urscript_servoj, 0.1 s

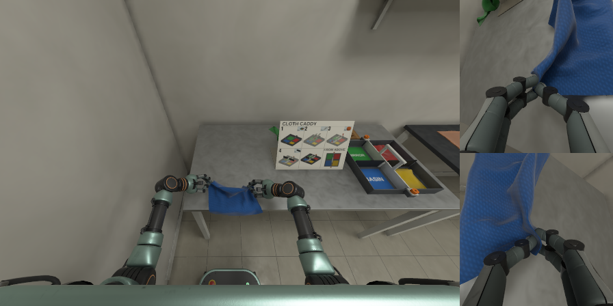R joints 1 2 87 45 -63 -23, 526 -113 870, 44 60 -67, 83 1 55, 0, tips 0 -7 146, 12 5 148, -12 3 148. L joints 4 3 87 44 -64 -18, 546 116 885, 45 -59 -67, -85 -4 -53, 0, tips 0 6 145, 12 -5 146, -12 -4 147. Torso joints 836. Base. Head 0 49. Camera 131 0 1595, 66 0 -75, 0 -100 0
servoj([0.0199, 0.0433, 1.5254, 0.7840, -1.0959, -0.4052]) # right
rq_move(255) # right
set_thumb([0.000, -0.007, 0.146]) # right
set_index([0.012, 0.005, 0.148]) # right
set_middle([-0.012, 0.003, 0.148]) # right
servoj([0.0718, 0.0466, 1.5124, 0.7710, -1.1151, -0.3195]) # left
rq_move(255) # left
set_thumb([0.000, 0.006, 0.145]) # left
set_index([0.012, -0.005, 0.146]) # left
set_middle([-0.012, -0.004, 0.147]) # left
set_torso([0.836])
set_base([0.000, 0.000, 0.0000])
set_head([0.0002, 0.8487])

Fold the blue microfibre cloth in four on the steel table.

servoj([0.0607, 0.0443, 1.4032, 0.8679, -0.9812, -0.5476]) # right
set_thumb([0.000, 0.017, 0.133]) # right
set_index([0.012, -0.016, 0.138]) # right
set_middle([-0.012, -0.016, 0.137]) # right
servoj([0.1381, 0.0460, 1.3404, 0.8588, -0.9816, -0.4778]) # left
set_thumb([0.000, -0.016, 0.133]) # left
set_index([0.012, 0.011, 0.139]) # left
set_middle([-0.012, 0.014, 0.138]) # left
set_base([0.000, 0.000, 0.0001])
